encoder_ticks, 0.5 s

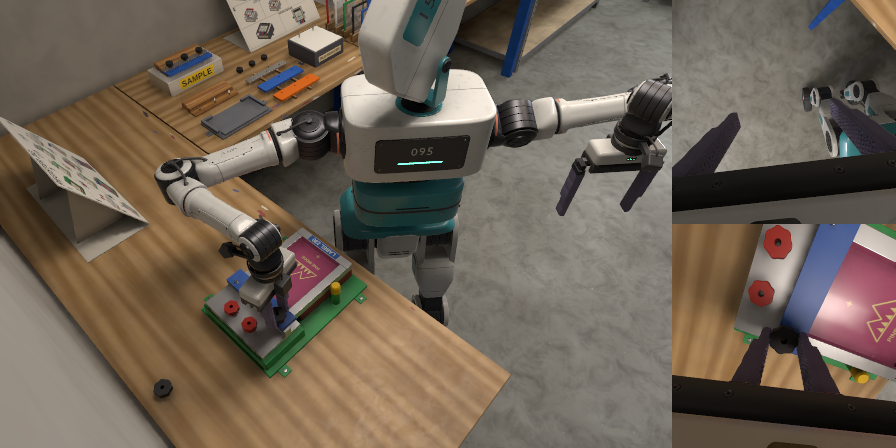R joints 74 73 -66 119 -90 100 -12, 381 -339 109, 0 0 -100, -83 56 0, 38. L joints 157 78 -117 123 123 -115 49, 280 349 289, 0 0 -100, 0 -100 0, 128. Torso joints 375. Base. Camera 932 -223 1026, -66 3 -75, 7 100 -2
2889,2878,1296,3398,1023,3182,1917,38,3829,2935,719,3444,3450,742,2606,128,375,0,0,2048

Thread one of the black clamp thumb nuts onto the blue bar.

2905,2884,1279,3401,1027,3176,2625,28,3830,2935,719,3445,3450,742,2607,128,375,0,0,2048
